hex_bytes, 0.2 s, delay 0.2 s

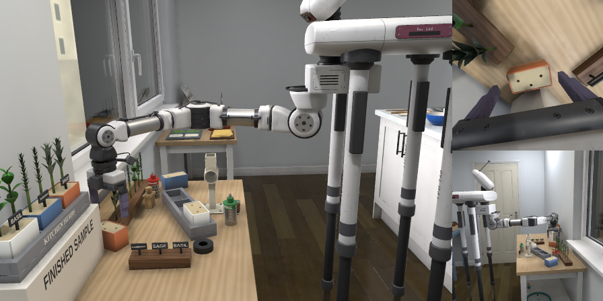R -353 431 996, 0 100 0, 86 0 -51, 110. Base. Camera 539, -1 25 97, 100 3 0

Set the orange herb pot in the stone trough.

7FF80F84C80080080000D800800800
